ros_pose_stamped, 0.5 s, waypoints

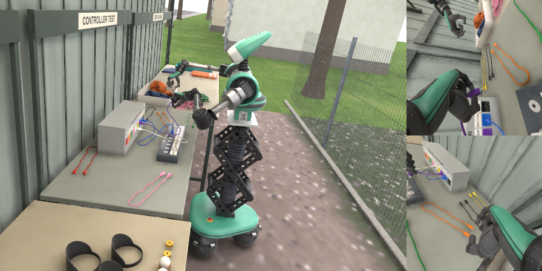R 488 -413 1035, -15 25 -96, 87 49 -1, 16, tips 17 25 107, 17 68 108, 6 44 75, -10 41 66, -21 39 60. L 452 -55 996, 67 7 -74, -34 91 -22, 1, tips 17 -35 106, 19 -58 107, 6 -45 63, -10 -43 56, -22 -41 51. Base. Camera 235 2073 1646, -1 -93 -36, -99 -4 13
right_pose: {position: {x: 0.4884, y: -0.4132, z: 1.0349}, orientation: {x: -0.497, y: -0.855, z: -0.072, w: 0.129}}
right_gripper: {position: 0.0162}
right_thumb: {thumb_x: 0.0170, thumb_y: 0.0250, thumb_z: 0.1065}
right_index: {index_x: 0.0172, index_y: 0.0685, index_z: 0.1078}
right_middle: {middle_x: 0.0058, middle_y: 0.0438, middle_z: 0.0746}
right_ring: {ring_x: -0.0098, ring_y: 0.0405, ring_z: 0.0661}
right_little: {little_x: -0.0215, little_y: 0.0392, little_z: 0.0596}
left_pose: {position: {x: 0.4522, y: -0.0552, z: 0.9960}, orientation: {x: -0.203, y: 0.910, z: -0.039, w: 0.359}}
left_gripper: {position: 0.0013}
left_thumb: {thumb_x: 0.0171, thumb_y: -0.0354, thumb_z: 0.1056}
left_index: {index_x: 0.0185, index_y: -0.0580, index_z: 0.1067}
left_middle: {middle_x: 0.0065, middle_y: -0.0454, middle_z: 0.0629}
left_ring: {ring_x: -0.0104, ring_y: -0.0426, ring_z: 0.0561}
left_little: {little_x: -0.0219, little_y: -0.0414, little_z: 0.0509}
base: {forward: 0.0000, left: 0.0000, turn_left: 0.000}

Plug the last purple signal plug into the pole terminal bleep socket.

right_pose: {position: {x: 0.4884, y: -0.4130, z: 1.0350}, orientation: {x: -0.504, y: -0.851, z: -0.074, w: 0.130}}
right_gripper: {position: 0.0154}
right_thumb: {thumb_x: 0.0162, thumb_y: 0.0251, thumb_z: 0.1064}
right_index: {index_x: 0.0169, index_y: 0.0692, index_z: 0.1080}
right_middle: {middle_x: 0.0056, middle_y: 0.0438, middle_z: 0.0753}
right_ring: {ring_x: -0.0098, ring_y: 0.0405, ring_z: 0.0658}
right_little: {little_x: -0.0211, little_y: 0.0395, little_z: 0.0587}
left_pose: {position: {x: 0.4272, y: -0.0297, z: 0.9934}, orientation: {x: -0.098, y: 0.810, z: -0.005, w: 0.578}}
left_gripper: {position: 0.0002}
left_thumb: {thumb_x: 0.0213, thumb_y: -0.0575, thumb_z: 0.0908}
left_index: {index_x: 0.0232, index_y: -0.0370, index_z: 0.0920}
left_middle: {middle_x: 0.0065, middle_y: -0.0445, middle_z: 0.0628}
left_ring: {ring_x: -0.0097, ring_y: -0.0421, ring_z: 0.0558}
left_little: {little_x: -0.0215, little_y: -0.0414, little_z: 0.0509}
base: {forward: 0.0003, left: 0.0001, turn_left: 0.000}
